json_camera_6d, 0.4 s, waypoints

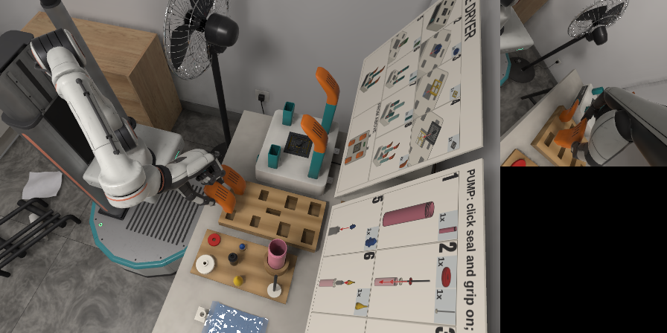R -100 65 932, 52 55 65, 31 -83 46, 26, tips 22 33 177, 22 100 178, 9 61 93, -14 58 84, -30 58 76. Base. Camera 979, -4 -50 -87
{"arm": {"position": [-0.100, 0.065, 0.932], "rotation": [-0.795, 0.042, 0.605, 0.305, -0.834, 0.459], "gripper": 0.026, "thumb": [0.022, 0.033, 0.177], "index": [0.022, 0.100, 0.178], "middle": [0.009, 0.061, 0.093], "ring": [-0.014, 0.058, 0.084], "little": [-0.030, 0.058, 0.076]}, "base": [0.000, 0.000, 0.000]}

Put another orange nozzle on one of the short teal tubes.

{"arm": {"position": [-0.073, -0.019, 0.887], "rotation": [-0.795, 0.041, 0.605, 0.304, -0.836, 0.457], "gripper": 0.011, "thumb": [0.022, 0.049, 0.173], "index": [0.024, 0.085, 0.175], "middle": [0.009, 0.064, 0.089], "ring": [-0.014, 0.060, 0.079], "little": [-0.030, 0.059, 0.073]}, "base": [-0.001, 0.000, 0.000]}
